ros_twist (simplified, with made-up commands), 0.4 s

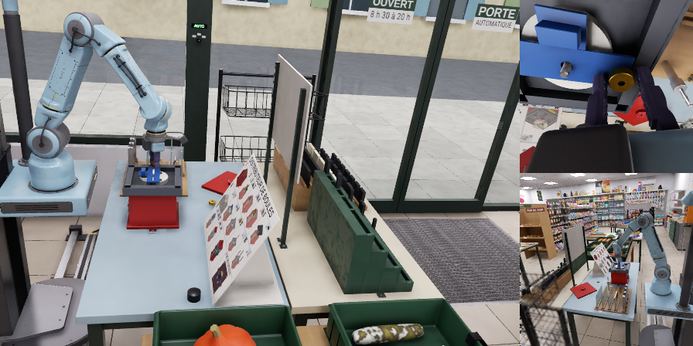R 423 -144 982, 0 -1 -100, -35 94 -1, 30. Base. Camera 433 -1578 1625, 22 88 -42, 98 -20 9

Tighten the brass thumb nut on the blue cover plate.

twist: {linear: {x: 0.019, y: 0.022, z: 0.000}, angular: {x: 0.00, y: -0.01, z: 1.91}}
gripper: {position: 0.030}
cmd_vel: {linear: {x: 0.000, y: 0.000}, angular: {z: 0.000}}
